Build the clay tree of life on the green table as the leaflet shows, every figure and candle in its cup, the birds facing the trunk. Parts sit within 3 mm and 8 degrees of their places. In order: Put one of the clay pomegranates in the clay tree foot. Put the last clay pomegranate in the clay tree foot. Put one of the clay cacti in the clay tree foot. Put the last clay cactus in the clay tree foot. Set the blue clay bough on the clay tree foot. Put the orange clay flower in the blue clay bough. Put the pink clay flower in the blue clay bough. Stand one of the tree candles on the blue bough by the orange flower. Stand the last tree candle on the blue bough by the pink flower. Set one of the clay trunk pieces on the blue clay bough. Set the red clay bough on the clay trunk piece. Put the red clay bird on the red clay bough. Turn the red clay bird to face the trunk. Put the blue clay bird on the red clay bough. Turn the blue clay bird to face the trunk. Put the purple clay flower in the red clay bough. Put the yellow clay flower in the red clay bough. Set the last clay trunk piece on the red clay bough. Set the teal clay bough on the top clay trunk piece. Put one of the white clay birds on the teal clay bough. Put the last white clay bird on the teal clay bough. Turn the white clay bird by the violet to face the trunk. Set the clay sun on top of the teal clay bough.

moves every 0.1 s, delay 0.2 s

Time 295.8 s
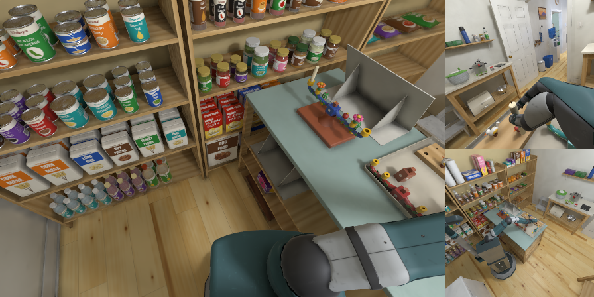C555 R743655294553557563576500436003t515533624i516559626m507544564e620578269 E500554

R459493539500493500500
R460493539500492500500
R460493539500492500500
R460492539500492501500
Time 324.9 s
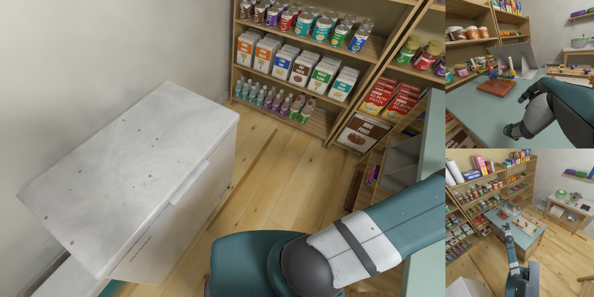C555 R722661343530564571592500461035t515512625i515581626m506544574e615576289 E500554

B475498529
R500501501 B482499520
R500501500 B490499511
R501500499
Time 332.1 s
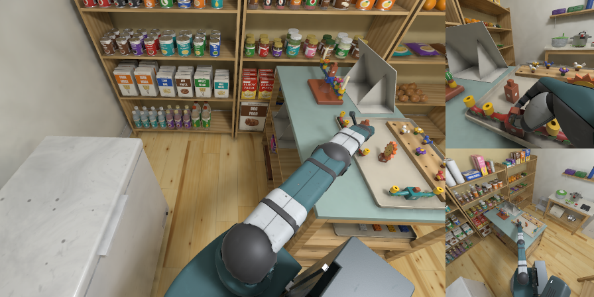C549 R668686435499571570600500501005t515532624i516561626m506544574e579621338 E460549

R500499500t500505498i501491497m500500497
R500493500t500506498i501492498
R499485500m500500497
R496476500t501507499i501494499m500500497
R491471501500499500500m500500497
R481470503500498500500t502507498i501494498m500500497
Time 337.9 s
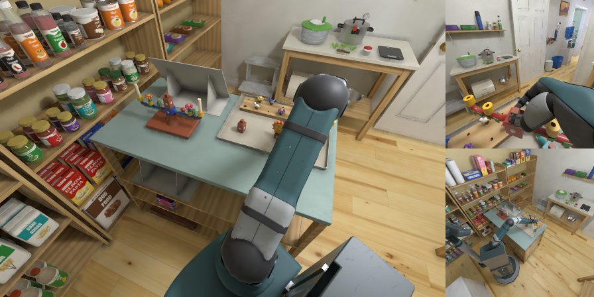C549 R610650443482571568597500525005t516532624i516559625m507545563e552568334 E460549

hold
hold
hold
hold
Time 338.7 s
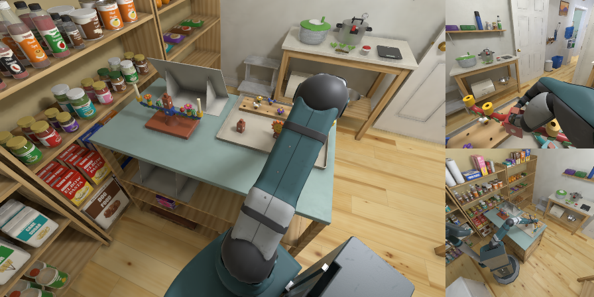C549 R608649444482571568597500526005t516532624i516559625m507545563e551568334 E460549

R450491506500492500500
R447491506500492500500
R445491506500491500500t500506498
R445491506500491500500
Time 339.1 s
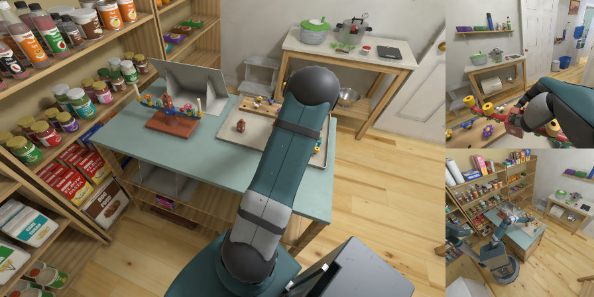C549 R594647445477571567594500533005t516532624i516559625m507545563e544563333 E460549

R445491507500491500500
R445491507500491500500
R444490507500491500500
R444491506500491500500
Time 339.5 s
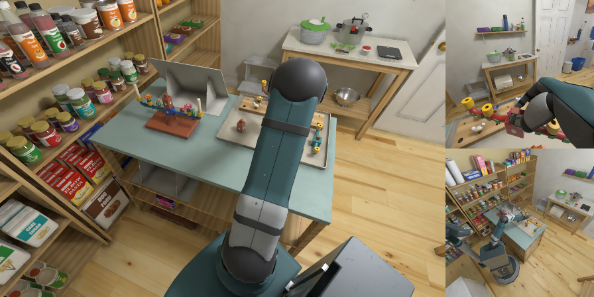C549 R571644447469571563590499544005t515532624i516559625m507545563e536558331 E460549

R445491506500491500500
R445491506500491500500
R444490506500491500500
R444491506500491500500
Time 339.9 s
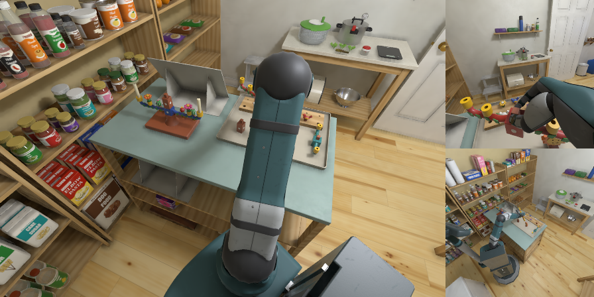C549 R548640450461571559583499556005t515532623i516559625m507545563e528555330 E460549

R445491506500491500500
R445491506500491500500
R445491506501491500500
R444491506501491500500t503506499
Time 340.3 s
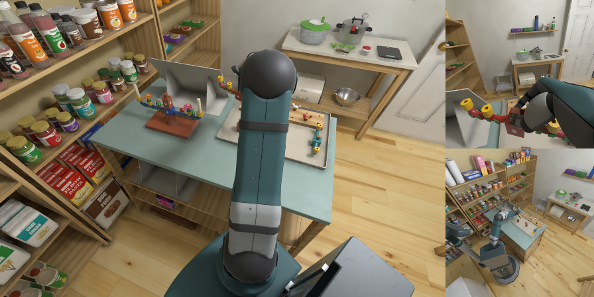C549 R523636452453571552574499567005t515532623i516559625m507545563e522554329 E460549

R444491506500491500500
R445491506500491500500
R445491505500491500500
R445490505501491500500
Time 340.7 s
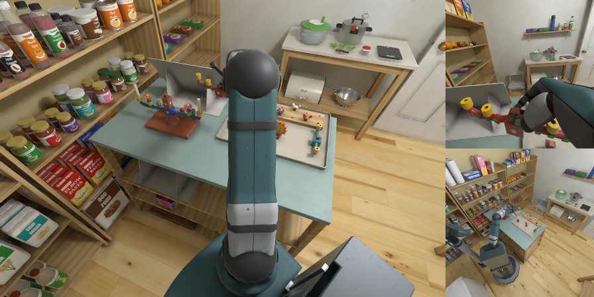C549 R500633455447571546564498577005t516532624i516559625m507545563e515555330 E460549

R445490506501491500500
R445491506500492500500
R445491505500492500500t500507498
R445492505500492500500
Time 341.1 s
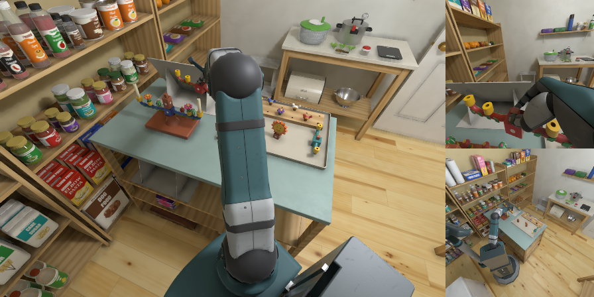C549 R480629457442571540555498583005t516532624i516559625m507545563e508557333 E460549

R445493505501492500500
R446495505501493501500
R451498505500493501500
R458503504500494500500
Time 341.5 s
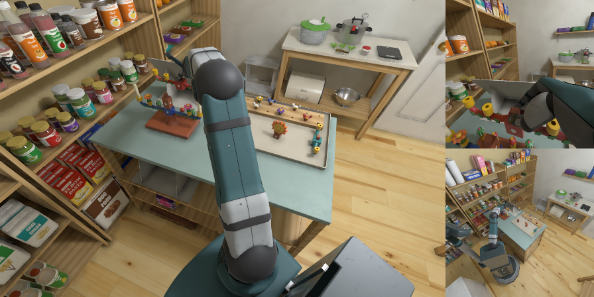C549 R454626460438571532543498590005t515532624i516559625m507545563e500562336 E460549

R473509502
R488513500
R497512500501500501500
R499509499
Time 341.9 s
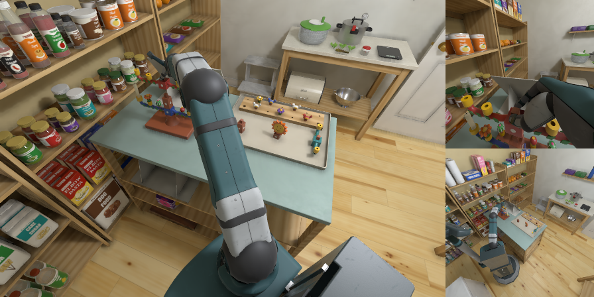C549 R437628461435572526536498593005t515532624i516559625m507545563e494569340 E460549

R500505499
R500503500
R501502500
hold
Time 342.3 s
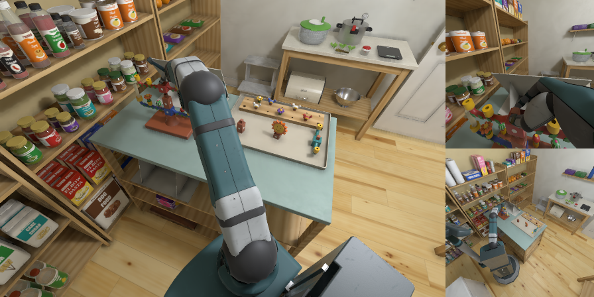C549 R436632461435571527536498593005t515532624i516559625m507545563e493570341 E460549

hold
hold
hold
R501502498499501501500
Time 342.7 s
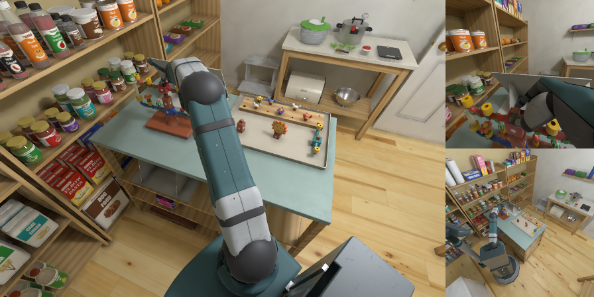C549 R436633461435571527536498593005t515532624i516559625m507545563e493570342 E460549

R501504497498502503500
R501505498
R500505500
R500505502
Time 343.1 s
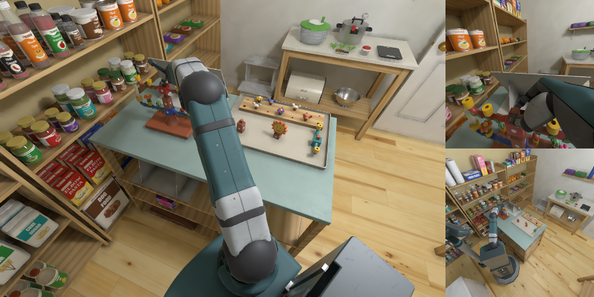C549 R436634461434570527537499593005t515532624i516559625m507545563e493570342 E460549

R500504503
R501504501
R501504500
R501503499
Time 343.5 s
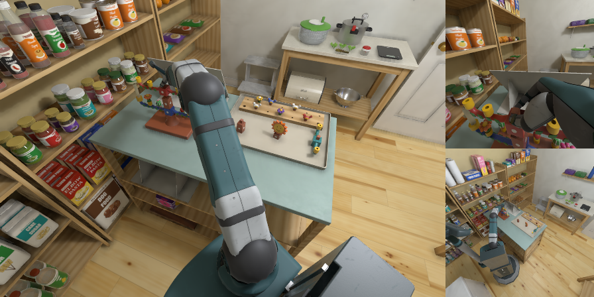C549 R436636461433570527538500593005t515532624i516559625m507545563e493571342 E460549

R500502499
hold
hold
Rt503506498
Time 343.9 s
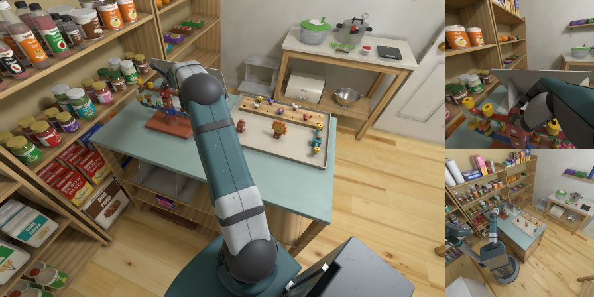C549 R436638461434570527538500593005t515532624i516559625m507545563e493572343 E460549

hold
hold
R501503500
R501507500
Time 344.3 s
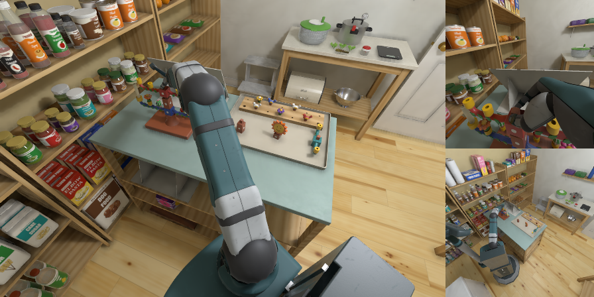C549 R436638461434570527538500593005t516532624i516559625m507545563e492572343 E460549

R500507500
R500504500
hold
hold
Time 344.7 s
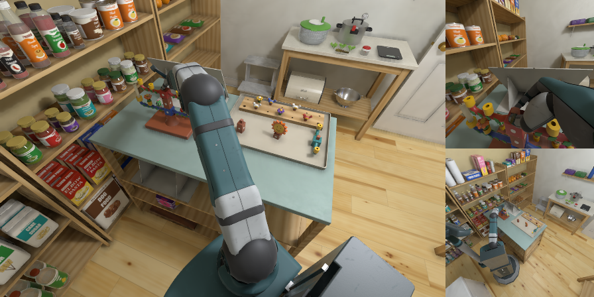C549 R436640462434570527538500593005t516532624i516559625m507545563e492573343 E460549

hold
R500500500t500503499i500497499
Rt499500500i500501500
Rt500498500i500502500
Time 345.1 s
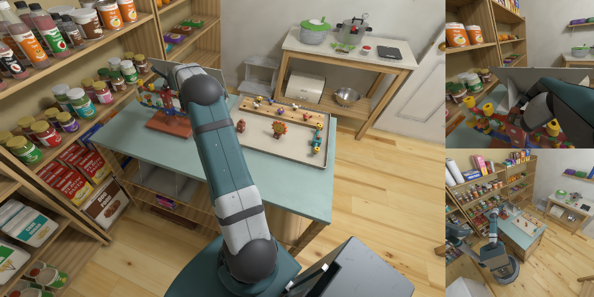C549 R436641462434570527538500593005t516532624i516559625m507545563e492573344 E460549

Rt501496500i500504500
Rt501489500i500513500m500500502
Rt500483500i500515500m500499505
Rt499488500i499512500m500500505
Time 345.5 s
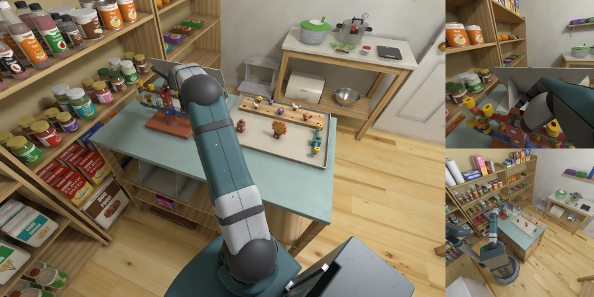C549 R436641462434570527538500593010t516529624i516562625m507545563e492573344 E460549

Rt499495500m499500506
Rm499500506
Ri500501500
R500495500m500500502
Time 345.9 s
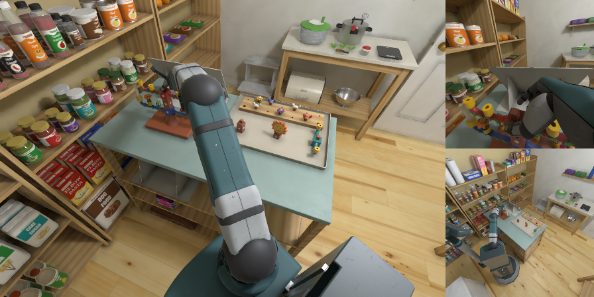C549 R436641462434570527538500593029t516516624i515575625m507545569e492573344 E460549

R500487500m500500501
R502476499500500500500m500499501
R504468499
R516470500500501499500
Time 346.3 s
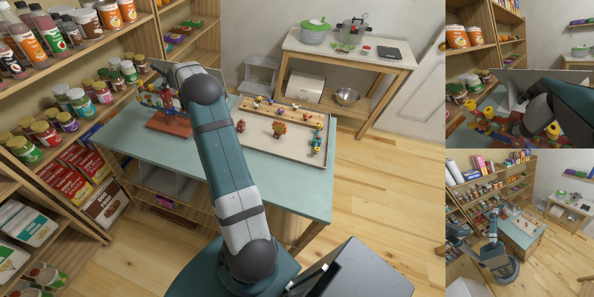C549 R436637462434570527538500593028t516517624i515576625m506544573e492572343 E460549

R533480500501502497500
R546492500501503495500
R551501499500504495500
R552508500500504495500
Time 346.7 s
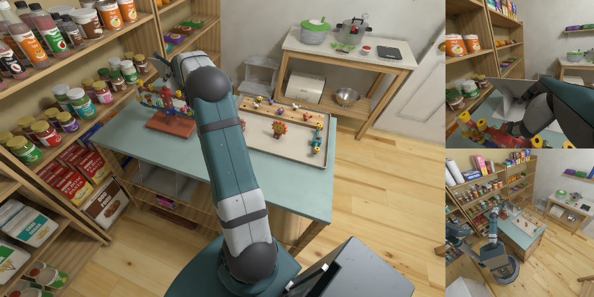C549 R446627462436571529540498592028t516517624i515576625m506543574e496566339 E460549

R552511500500504495500
R552513500500504495500
R552513500500504495500
R552513500500504495500
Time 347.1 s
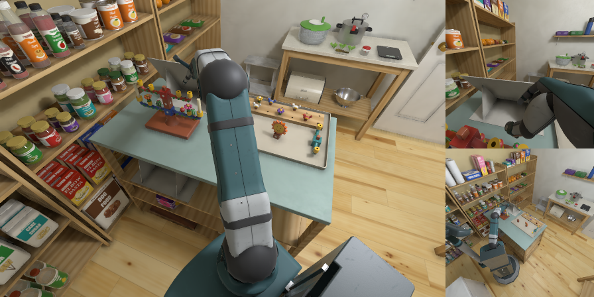C549 R468630461444576533545494589028t516517624i515576625m506543574e504562337 E460549

R552514500499504495500
R552513500499505495500
R552513499499505495500
R552513499499504495500
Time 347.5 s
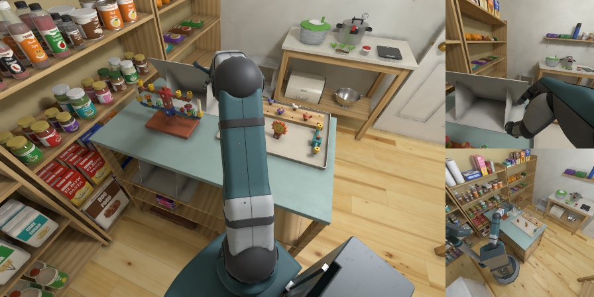C549 R487635461451579536550492586028t516517624i515576625m506543574e510561337 E460549

R552514500499504495500
R553514500499505495500
R553514500499505495500
R552513500499504495500
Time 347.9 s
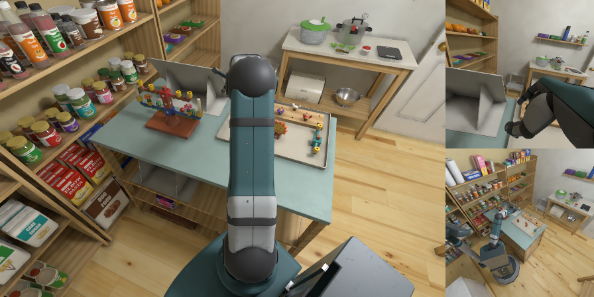C549 R508641461459583538554489583028t516517624i515576625m506543574e517561338 E460549

R552512500499504495500
R553513499499504495500
R553514499498505495500
R553513500498505496500
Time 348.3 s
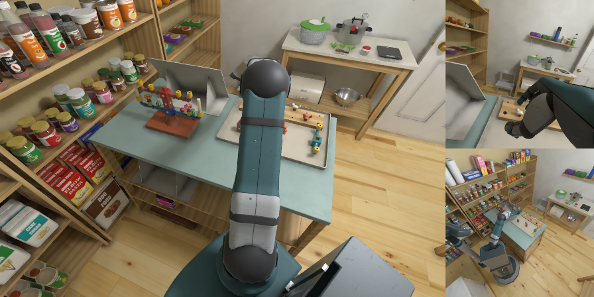C549 R533648461468586539559486579028t516517624i515576625m506543574e524564340 E460549

R552513500498504496500
R552513499498504495500
R553513499498504495500
R553514500498504495500
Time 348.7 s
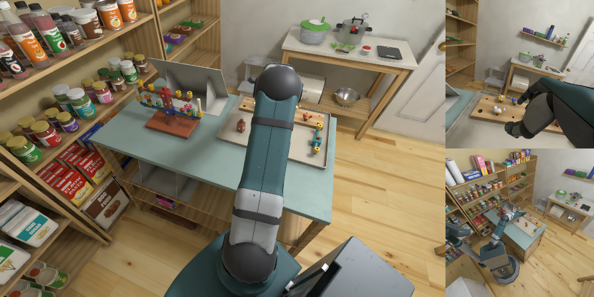C549 R555654461476589538563485576028t516517624i515576625m506543574e532568343 E460549

R552514500498504496500
R552513499498504496500
R552513499498503496500
R552514499498503495500
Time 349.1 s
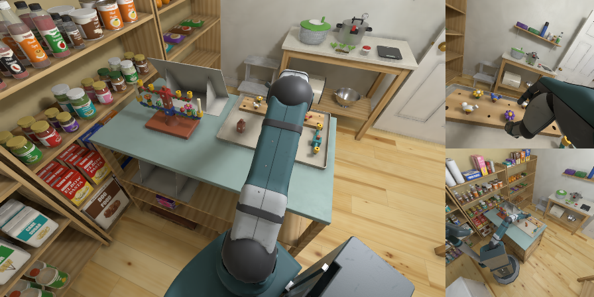C549 R574659461483592536566483573028t516517624i515576625m506543574e541575346 E460549

R552514499498503496500
R551515499498503496500
R550516500498503496500
R545517500498502497500
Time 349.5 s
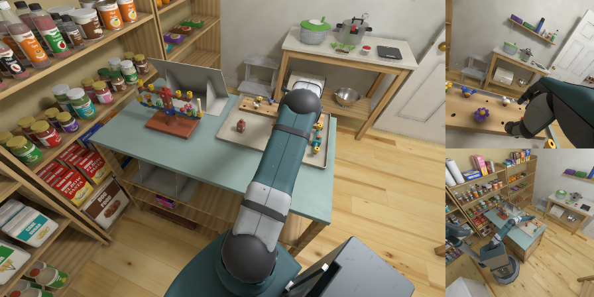C549 R598665461491594533568482571028t516517624i515576625m506543574e550585348 E460549

R536518499498502497500
R524517499
R512516499
R503513500
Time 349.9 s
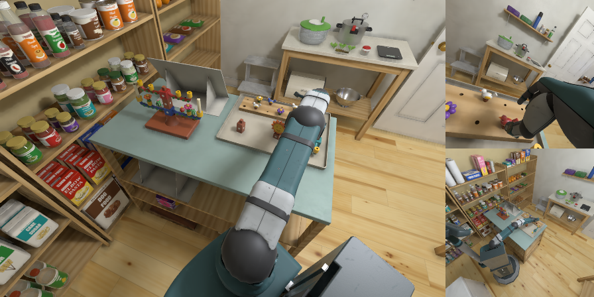C549 R614672461495595530569482570028t516517624i515576625m506543574e558599351 E460549

R500509499
R500505499
R500504499
R500503500
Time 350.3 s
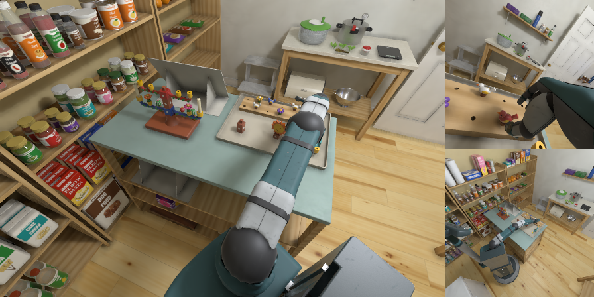C549 R617678461496595530570481569028t516517624i515576625m506543574e559604351 E460549

hold
hold
hold
R499508503
R499516505500499500500
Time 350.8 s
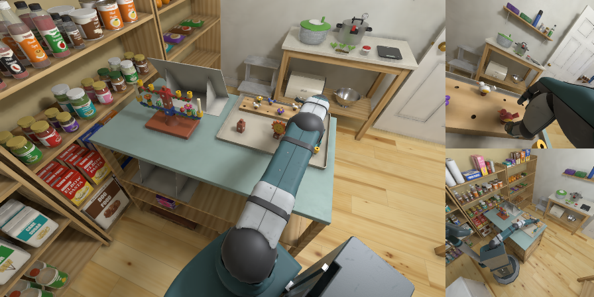C549 R617679461496595531570481569028t516517624i515576625m506543574e560605351 E460549

R498520506
R499517505
R499512503
R500508502
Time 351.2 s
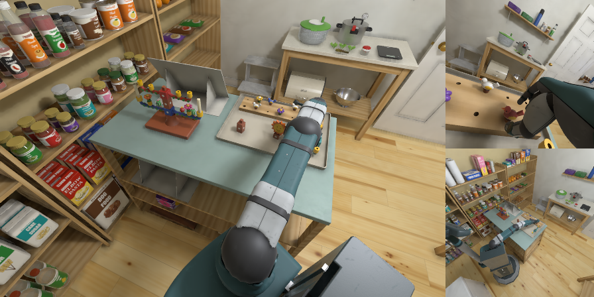C549 R617684463496595530569481570028t516517624i515576625m506543574e560611352 E460549

hold
R500501501
hold
hold
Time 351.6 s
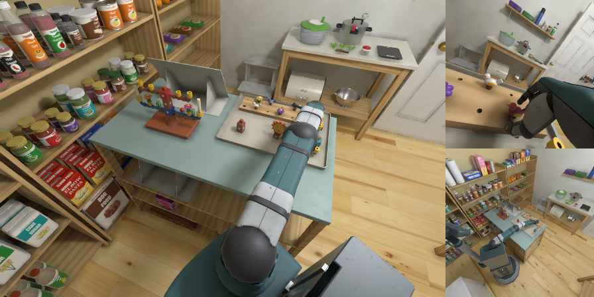C549 R616688464496595530569481570028t516517624i515576625m506543574e560615353 E460549

Rt500505500i500495500
hold
Ri500495500
Rt500503500i500495500
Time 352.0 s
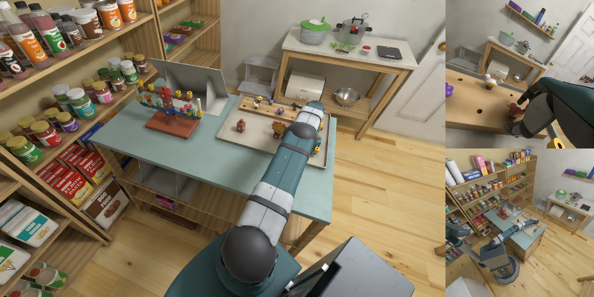C549 R616688464496595530569481570025t516519624i515574625m506543574e560616353 E460549

Rt500503500i500495500
Ri500495500
Rt500503500i500495500
Rt499503500i500495500
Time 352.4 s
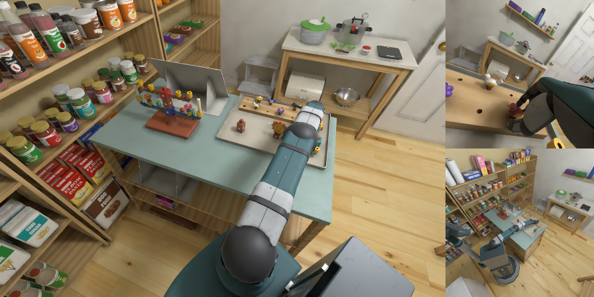C549 R616688464496595530569481570018t516523624i515569625m506543574e560616353 E460549

Rt499503500i500495500
Rt499498500i500495500
Ri500495500
Ri500494500
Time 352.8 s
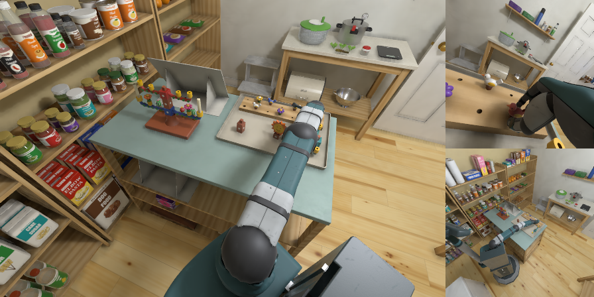C549 R616688464496595530569481570012t515526624i516563626m506543574e560616353 E460549

Ri500494500
hold
Rt501504500i501496498
Rt501508499i501493497m500500497
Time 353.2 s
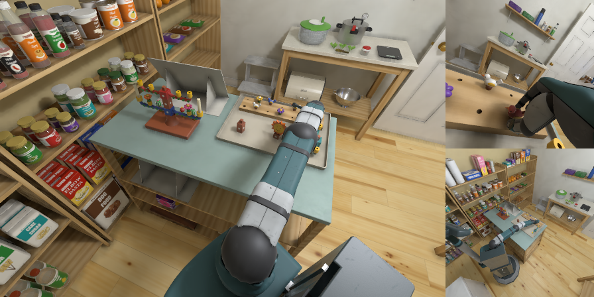C549 R617688464496595531569481570013t515523624i516558626m506543574e560616353 E460549

hold
R499500499t500507499i501492498m500500497
R499499499m500500497
R500493499t500505499m500500497
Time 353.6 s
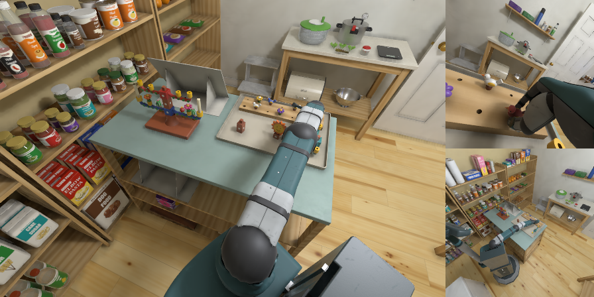C549 R616688464496595531569481570009t515526624i516557625m506543572e560616353 E460549

R499485499m500500497
R498476498m500500497
R495471497t501504499i501495498m500500497
R489467494500499500500t501503500i501497499m500501498
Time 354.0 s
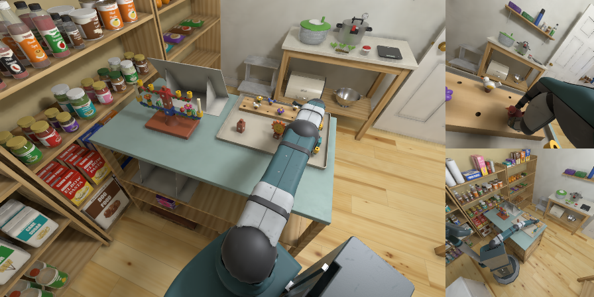C549 R616684464496595531569481570009t515526624i516557626m506544568e559613353 E460549

R483463489
R477459485499498500500m500500501
R472458483499498500500t500504499
R470458482499497500500t500507499i500494499
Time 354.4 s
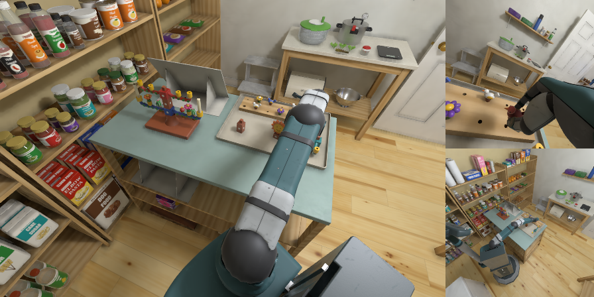C549 R611670460496595531568480570010t515525624i516557626m506544566e557597350 E460549

R469458481499497500500i500493498
R468458480499497500500t500508499i501492498m500500499
R468459481500497501500t501509498i502490497m500501498
R467459481499497501500
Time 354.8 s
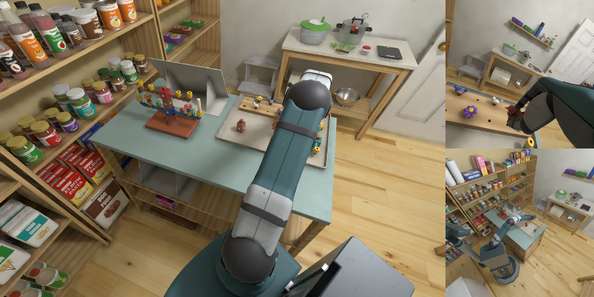C549 R599652452495595531565480573009t515526625i516557626m506544567e550576342 E460549

R468459481499497501500m500501498
R468459481499497500500t500509498m500500498
R468459481499496500500
R469461483499496500500
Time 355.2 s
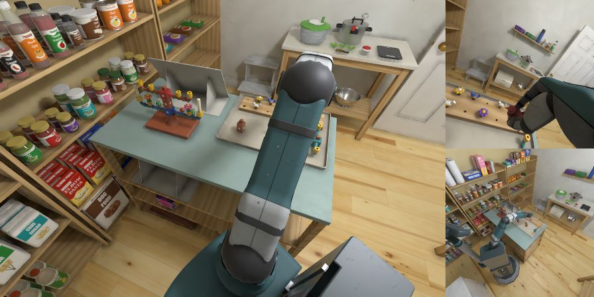C549 R586635444493595530562480576009t515526624i517556626m506545565e541560331 E460549

R471464484499497501500
R476470487500497501500
R481477490
R487484493499498500500t501508498i501492497
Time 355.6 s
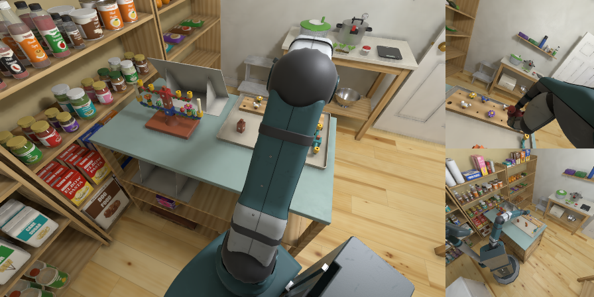C549 R573619437492595530559480579009t515526624i517556626m506545564e533550319 E460549

R491490496t500505499i500494498m500500501
R495495498m500499502
Rt501506499m500499503
hold
